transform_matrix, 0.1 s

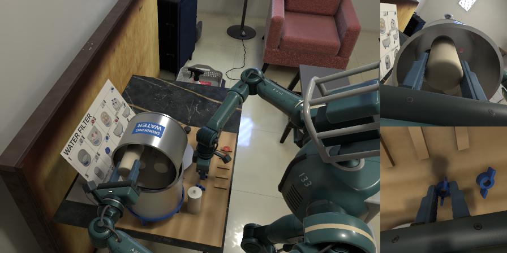R 417 -171 776, 0 0 -100, -1 100 0, 20. L 607 92 1082, 2 -100 3, -92 0 40, 46. Base. Camera 333 682 1836, 12 -72 -69, -98 -20 3
right matrix: -1.000 -0.008 0.002 0.417 -0.008 1.000 0.003 -0.171 -0.002 0.003 -1.000 0.776; gripper: 0.020
left matrix: 0.402 -0.916 0.018 0.607 0.037 -0.003 -0.999 0.092 0.915 0.402 0.033 1.082; gripper: 0.046
base: 0.000 0.000 0.000

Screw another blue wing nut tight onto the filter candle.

right gripper: 0.000
left matrix: 0.404 -0.915 0.018 0.606 0.033 -0.005 -0.999 0.063 0.914 0.404 0.028 1.082; gripper: 0.036
